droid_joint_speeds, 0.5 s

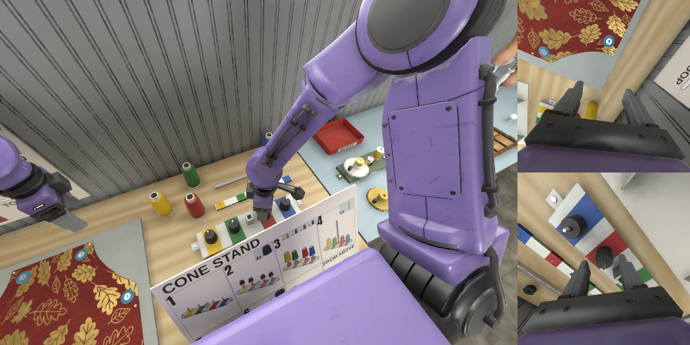R joints 145 5 17 130 -33 -25 -5, 372 -165 55, 1 0 -100, -86 51 0, 52. L joints 136 49 39 104 -40 -85 -13, 500 277 172, 0 0 -100, 97 25 0, 72. Torso joints 709. Base. Head -25 54. Camera 117 -31 636, 53 -25 -81, -42 -91 0

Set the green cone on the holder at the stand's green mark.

[-0.04, 0.01, 0.27, -0.56, 0.43, -0.44, 0.28, 0.23, 0.00, 0.00, 0.00, 0.00, 0.00, 0.00, 0.00, 0.24, 0.000, 0.000, 0.000, 0.000, 0.00, 0.00]
